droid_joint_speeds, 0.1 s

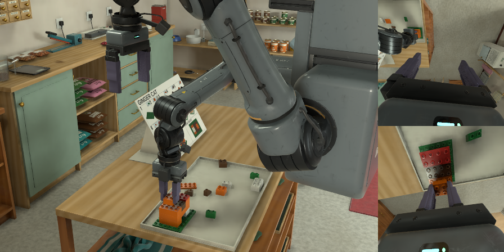R joints 93 2 -110 81 -70 6 72, 471 29 106, 0 0 -100, -99 -15 0, 30. L joints 161 23 -138 96 -81 60 139, 440 230 533, 0 0 -100, 0 100 0, 94. Torso joints 777. Base. Camera -202 997 831, 49 -78 -38, -85 -53 0

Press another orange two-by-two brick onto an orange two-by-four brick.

[0.00, 0.00, 0.00, 0.00, 0.00, 0.00, 0.00, 1.00, 0.00, 0.00, 0.00, 0.00, 0.00, 0.00, 0.00, 0.00, 0.000, 0.000, 0.000, 0.00]
